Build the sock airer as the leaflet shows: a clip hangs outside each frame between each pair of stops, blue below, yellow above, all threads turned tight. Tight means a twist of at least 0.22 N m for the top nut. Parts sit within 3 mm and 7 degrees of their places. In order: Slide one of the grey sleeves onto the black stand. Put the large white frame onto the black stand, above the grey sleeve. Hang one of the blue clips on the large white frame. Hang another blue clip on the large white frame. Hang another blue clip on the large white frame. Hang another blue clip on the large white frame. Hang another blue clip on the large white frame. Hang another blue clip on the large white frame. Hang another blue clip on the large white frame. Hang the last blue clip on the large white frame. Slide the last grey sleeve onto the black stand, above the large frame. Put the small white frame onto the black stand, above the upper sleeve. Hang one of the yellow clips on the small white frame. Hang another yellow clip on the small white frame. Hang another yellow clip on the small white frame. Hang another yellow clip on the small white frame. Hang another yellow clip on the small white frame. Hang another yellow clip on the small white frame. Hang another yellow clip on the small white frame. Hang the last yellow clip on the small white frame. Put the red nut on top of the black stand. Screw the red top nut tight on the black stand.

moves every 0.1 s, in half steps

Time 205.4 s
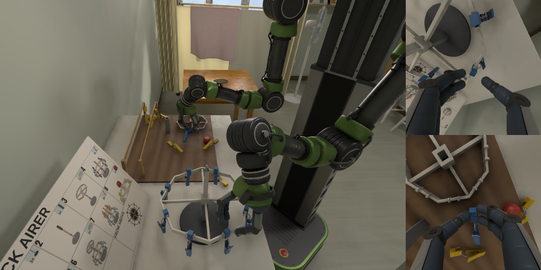C535 R489650474515599503592488463010t500487645i512513646m488514646e580612483 L523624331468594490571517432028t500523645i512478647m488479646e602600379

R503512501
R500516500
R500518500
R502514499
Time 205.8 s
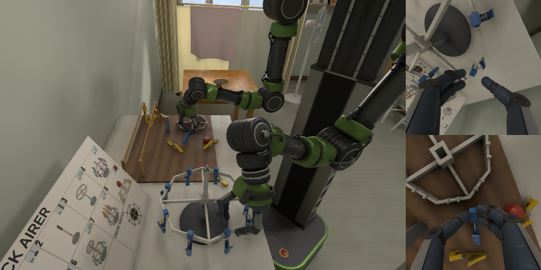C535 R489652474515599503592487463010t500487645i512513646m488514646e580612483 L523624331468594490571517432028t500523645i512478647m488479646e602600379

R503510501
hold
hold
hold
Rt500506498m500494498
